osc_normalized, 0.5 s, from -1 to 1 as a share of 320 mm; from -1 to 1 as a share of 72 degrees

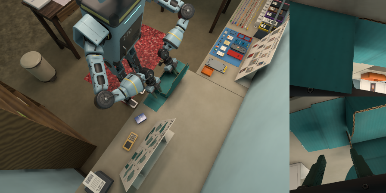R 411 -197 84, 45 -1 -89, 7 100 2, 50. L 447 49 24, 69 -6 -72, 10 99 2, 3. Base. Camera 598 -639 1120, -23 33 -92, 86 52 -3

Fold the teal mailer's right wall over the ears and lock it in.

[-0.015, -0.231, -0.078, 0.044, 0.232, 0.008, 0.08, 0.000, 0.000, 0.000, 0.000, 0.000, 0.000, 1.00, 0.000, 0.000, 0.000]
